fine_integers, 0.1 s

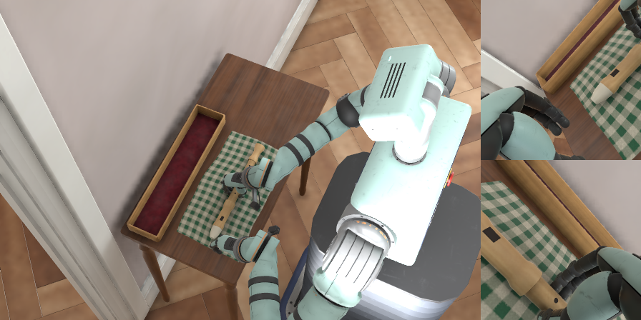R 429 10 23, 0 0 -100, 100 0 0, 21, tips 13 21 105, 18 55 106, 4 55 105. L 348 202 93, 3 0 -100, -100 0 -3, 35, tips 12 -15 104, 18 -63 106, 4 -63 106. Base. Camera 7 743 1797, 23 -42 -88, -90 -44 -2
42870,1036,2329,-22143,-22232,36,2129,1271,2128,10517,1794,5492,10602,352,5543,10535,34815,20171,9336,-22054,22130,-329,3512,1233,-1526,10437,1767,-6269,10574,353,-6328,10554,0,0,0

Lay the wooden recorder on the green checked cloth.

42811,878,3796,-22148,-22233,48,2468,1273,1937,10516,1796,5681,10600,352,5790,10532,34806,19396,8480,-22037,22121,-321,3491,1226,-1495,10460,1764,-6288,10576,354,-6250,10506,7,11,2
